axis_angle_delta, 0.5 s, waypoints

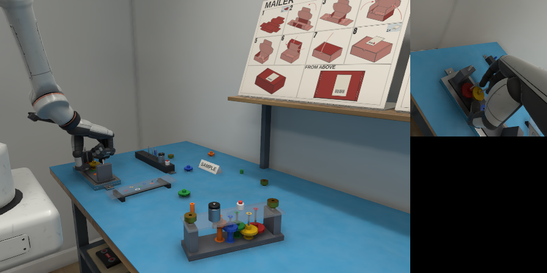R 406 399 26, 9 1 -100, 90 42 9, 25, tips 23 34 155, 23 99 156, 9 61 105, -14 57 94, -31 57 83. Base. Camera 93 -605 361, 61 76 -23, 78 -62 -1

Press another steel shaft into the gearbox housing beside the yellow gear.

position: 0.0 0.0 4.8; gripper: 2.5; thumb: 0.0 0.0 0.0; index: 0.0 -0.1 0.0; middle: 0.0 0.0 0.0; ring: 0.0 0.0 0.0; little: 0.0 -0.1 0.1
base: 0.0 0.0 0.0
